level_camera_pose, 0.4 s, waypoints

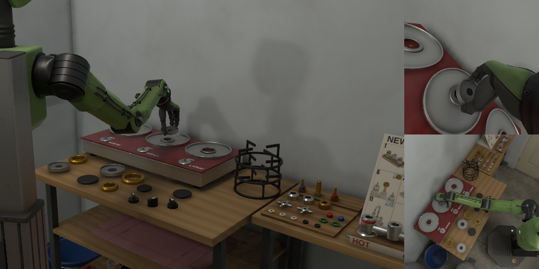R -118 625 2054, 10 99 3, 38 -6 92, 64, tips 15 6 125, 24 86 125, 6 86 125, -10 42 56. Base. Camera 1559, 1 30 95, 100 -2 0
R471656763510599503538494592064t500500500i500500500m500500500r500500500 B500500500

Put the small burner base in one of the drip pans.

R469656765510600503536494593050t502530496i499485499m500485497r500500501
